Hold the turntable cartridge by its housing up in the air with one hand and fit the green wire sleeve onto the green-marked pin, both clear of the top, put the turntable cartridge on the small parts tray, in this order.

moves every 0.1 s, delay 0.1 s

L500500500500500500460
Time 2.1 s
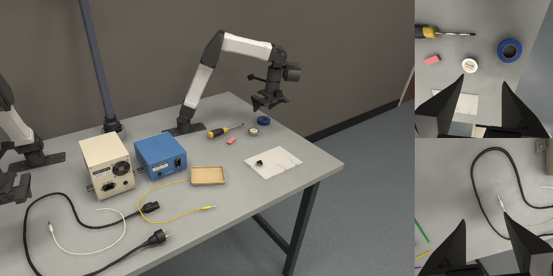C534 R368642382501600500593499537075 L561645519500600501592499539075

L500501493500499499460
L501502483500497497460
L501504468500493493472
L502506453499489489500
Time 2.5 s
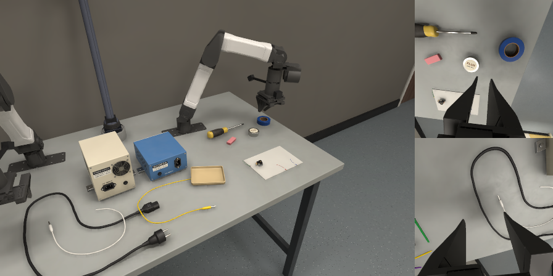C534 R368642382501600500593499537075 L561645517500600501592500539024

L501507442498485486500
L500507436496481484500
L498506432494479483500
L494506431491478483500
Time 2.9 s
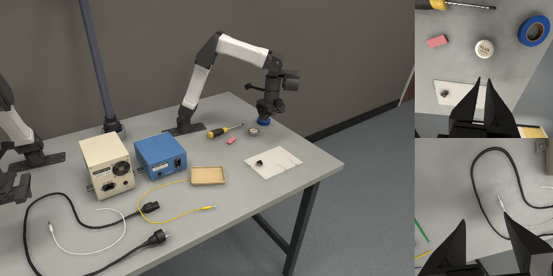C534 R368642382501600500593499538075 L559647502508600500590493544015

L491506431489478484500
L489506431487478485500
L486506430485478486500
L483505430483479487500
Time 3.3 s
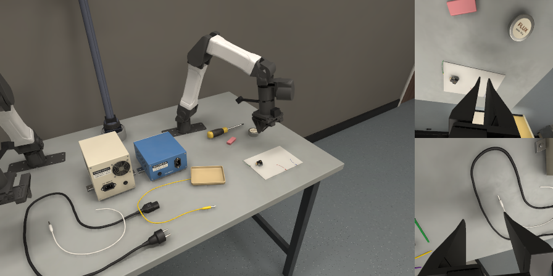C534 R368642382501600500593499537075 L553650479522597494580486558015

L480504433482479488500
L479504436481481490500
L482509445482483492500
L488517458485485494500
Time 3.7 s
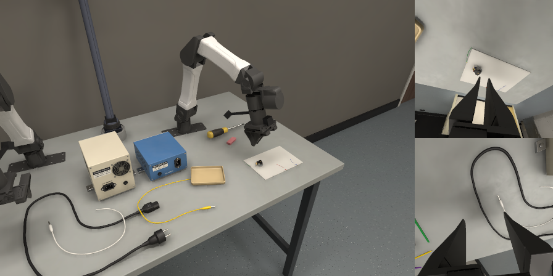C534 R368642382501600500593499537075 L545652460531594484570489570015

L495522472489488495500
L501522483
L505517489494494496500
hold
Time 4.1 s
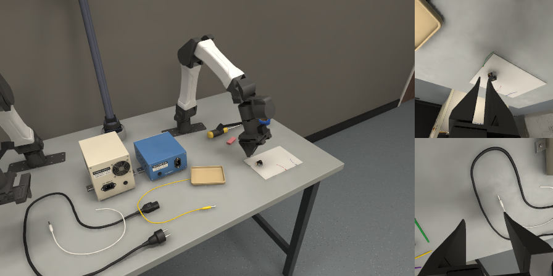C534 R368642382501600500593499537075 L541659453535591479564494577015

hold
hold
L504501497
hold
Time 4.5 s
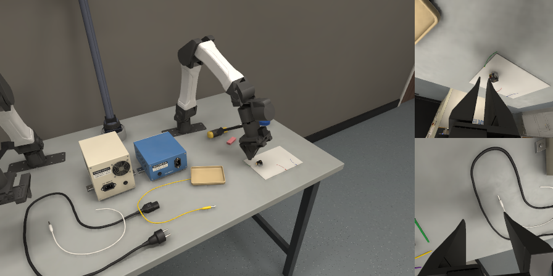C534 R368642382501600500593499537075 L542661452537590477562495578015

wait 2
L502504499499500499500
L502507498499502499500
L502510498499504500500
L502511497498506499500
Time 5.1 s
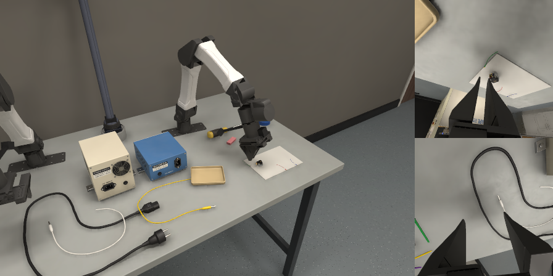C534 R368642382501600500593499537075 L542661452537590476562495578015

L502511496498507499500
L501511496498507499500
L502510495498506499500
L503510495498505499500
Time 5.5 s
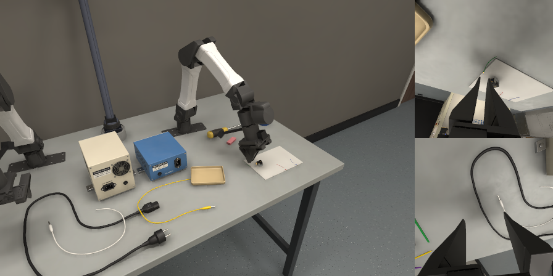C534 R368642382501600500593499537075 L542665452536590475565495576015

L503508495
L503506496
L502504496
hold
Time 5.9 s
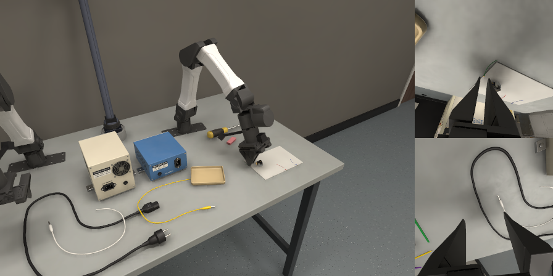C534 R368642382501600500593499537075 L542667451535590473567496574015

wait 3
L501502499
hold
L501502500
hold
L501503499
L501504499
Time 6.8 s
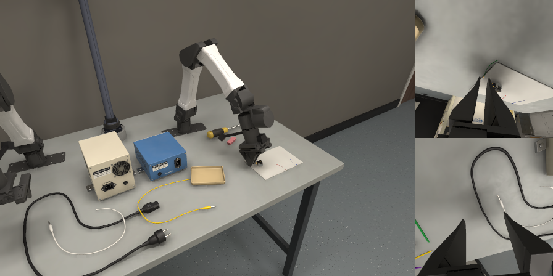C534 R368642382501600500593499537075 L542668451536589472567496574015

hold
L500504499
hold
hold
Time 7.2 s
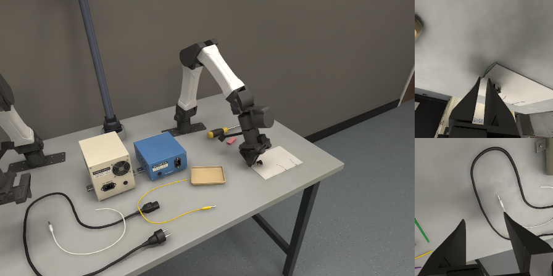C534 R368642382501600500593499537075 L542668451536589473568496574015

hold
hold
hold
L501502498499501500492
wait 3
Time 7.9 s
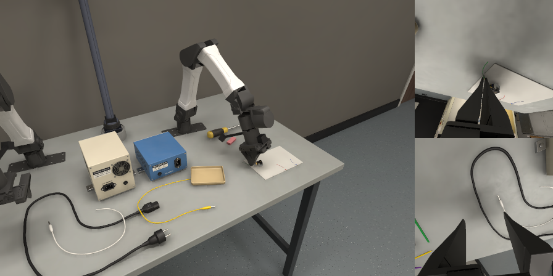C534 R368642382501600500593499537075 L543669452536589473568495574003

L499502497499501501497
L499502497499501501503
hold
hold
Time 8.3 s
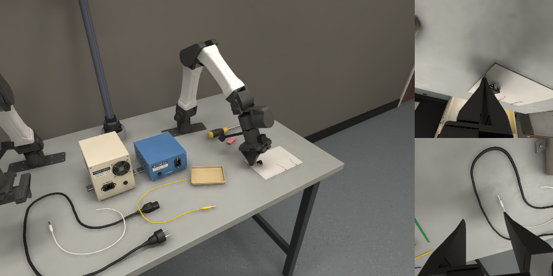C534 R368642382501600500593499537075 L543669451536589472568496573003

hold
hold
L500502499499501500497
hold
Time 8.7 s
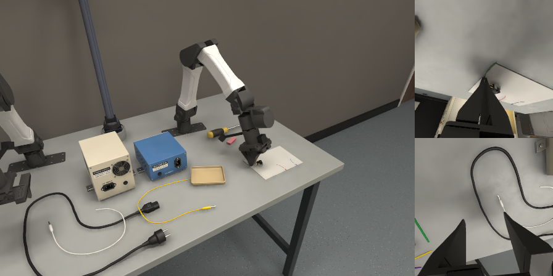C534 R368642382501600500593499537075 L542669451536589472568496573003

hold
hold
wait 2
L500490498
L499478496500502501500
